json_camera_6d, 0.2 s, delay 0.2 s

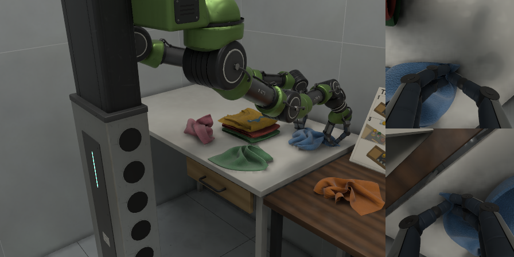R 579 54 1574, -2 90 43, -99 3 -10, 0, tips 0 -7 141, 12 8 144, -12 9 144. L 485 -4 1724, 7 95 31, 57 -29 77, 0, tips 0 6 141, 12 -8 144, -12 -8 144. Base. Camera 1479, -5 -92 -38
{"right": {"position": [0.579, 0.054, 1.574], "rotation": [0.102, 0.433, -0.896, -0.995, 0.029, -0.099], "gripper": 0.000, "thumb": [0.000, -0.007, 0.141], "index": [0.012, 0.008, 0.144], "middle": [-0.012, 0.009, 0.144]}, "left": {"position": [0.485, -0.004, 1.724], "rotation": [-0.817, -0.127, 0.563, 0.573, -0.292, 0.766], "gripper": 0.000, "thumb": [0.000, 0.006, 0.141], "index": [0.012, -0.008, 0.144], "middle": [-0.012, -0.008, 0.144]}, "base": [0.000, 0.000, 0.000]}

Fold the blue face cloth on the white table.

{"right": {"position": [0.579, 0.049, 1.572], "rotation": [0.102, 0.433, -0.896, -0.995, 0.030, -0.099], "gripper": 0.000, "thumb": [0.000, 0.007, 0.134], "index": [0.012, -0.004, 0.139], "middle": [-0.012, -0.003, 0.139]}, "left": {"position": [0.485, -0.009, 1.723], "rotation": [-0.816, -0.129, 0.563, 0.574, -0.292, 0.765], "gripper": 0.000, "thumb": [0.000, -0.008, 0.134], "index": [0.012, 0.004, 0.139], "middle": [-0.012, 0.005, 0.138]}, "base": [0.000, 0.000, 0.000]}
